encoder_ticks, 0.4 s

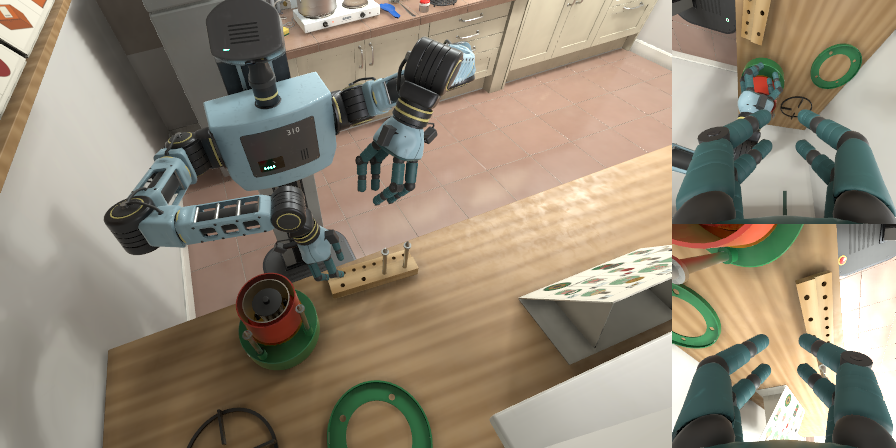R joints 102 28 -91 104 -81 75 97, 448 10 949, 11 27 -96, -94 35 -1, 29, tips 18 -23 131, 19 23 131, -19 23 131, -19 -23 131. L joints 130 42 -94 84 -49 88 66, 476 112 1186, 14 -47 -87, 96 27 1, 26, tips 19 22 131, 19 -21 131, -19 -21 131, -19 21 131. Torso joints 607. Base. Camera 880 -77 1650, -61 15 -78, 35 93 -9
3204,2363,1013,3227,1121,2900,3150,29,18,-23,131,19,23,131,-19,23,131,-19,-23,131,3531,2523,978,3001,1495,3051,2797,26,19,22,131,19,-21,131,-19,-21,131,-19,21,131,607,0,0,2048

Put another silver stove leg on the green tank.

3151,2171,1013,3114,1085,2809,3111,29,18,-23,131,19,23,131,-19,23,131,-19,-23,131,3585,2669,928,3065,1450,3076,2860,26,19,22,131,19,-21,131,-19,-21,131,-19,21,131,607,0,0,2048
